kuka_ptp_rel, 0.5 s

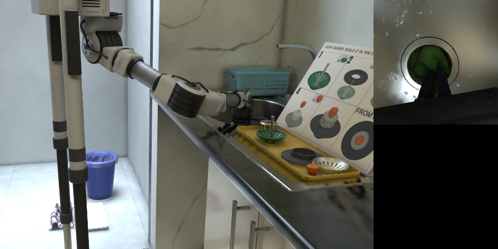R joints 67 71 -100 99 64 -78 45, 742 -124 677, 12 -2 -99, -15 -99 0, 9. Torso joints 599. Base. Camera -88 -1278 1196, 43 86 -28, 90 -44 4

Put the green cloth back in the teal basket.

PTP_REL {A1 -3.30, A2 -1.14, A3 0.77, A4 -2.31, A5 -3.29, A6 2.13, A7 1.63}
GRIP(4.6)
